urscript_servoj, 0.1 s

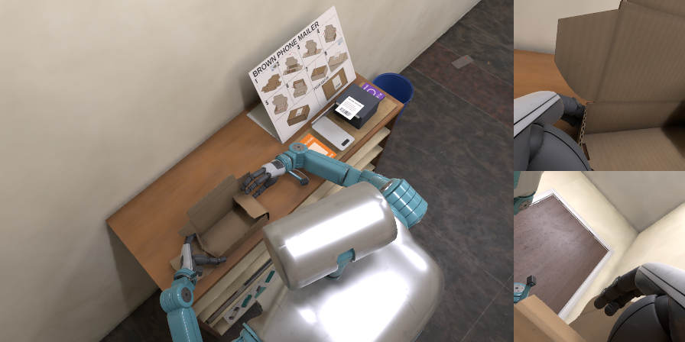R joints 24 27 -25 72 144 -80 -105, 429 -105 99, 4 95 -30, 1 30 95, 72, tips 15 3 125, 21 89 126, 4 92 125. L joints 3 28 -17 114 56 -51 39, 412 93 29, -11 -82 -57, -99 4 13, 96, tips 15 15 121, 21 -111 119, 5 -112 122. Torso joints 333. Base. Camera -9 198 1223, 38 -29 -88, -69 -72 -6
servoj([0.4186, 0.4648, -0.4281, 1.2502, 2.5108, -1.3885, -1.8251]) # right
rq_move(63) # right
set_thumb([0.015, 0.003, 0.125]) # right
set_index([0.021, 0.089, 0.126]) # right
set_middle([0.004, 0.092, 0.125]) # right
servoj([0.0579, 0.4887, -0.2960, 1.9975, 0.9790, -0.8829, 0.6723]) # left
rq_move(0) # left
set_thumb([0.015, 0.015, 0.121]) # left
set_index([0.021, -0.111, 0.119]) # left
set_middle([0.005, -0.112, 0.122]) # left
set_torso([0.333])
set_base([0.000, 0.000, 0.0000])

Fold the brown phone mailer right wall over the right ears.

servoj([0.4192, 0.4621, -0.4291, 1.2491, 2.5119, -1.3883, -1.8260]) # right
rq_move(93) # right
set_thumb([0.016, 0.013, 0.125]) # right
set_index([0.021, 0.086, 0.126]) # right
set_middle([0.004, 0.089, 0.125]) # right
servoj([0.0615, 0.4868, -0.3009, 1.9910, 0.9778, -0.8905, 0.6758]) # left
set_thumb([0.014, 0.006, 0.123]) # left
set_index([0.021, -0.105, 0.122]) # left
set_middle([0.004, -0.101, 0.124]) # left
set_base([0.000, 0.000, -0.0001])
